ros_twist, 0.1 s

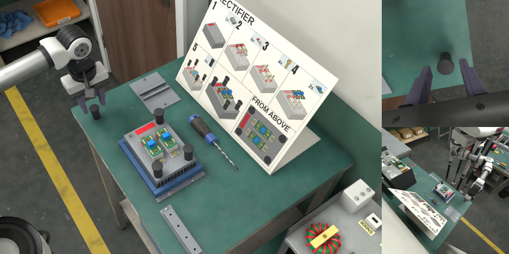R 448 474 55, 0 -1 -100, -98 -21 0, 43. Base. Camera 429 -288 906, 23 55 -80, 93 -38 0

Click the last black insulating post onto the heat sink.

twist: {linear: {x: 0.005, y: -0.001, z: -0.034}, angular: {x: 0.00, y: 0.00, z: 0.00}}
gripper: {position: 0.043}
cmd_vel: {linear: {x: 0.000, y: 0.000}, angular: {z: 0.00}}
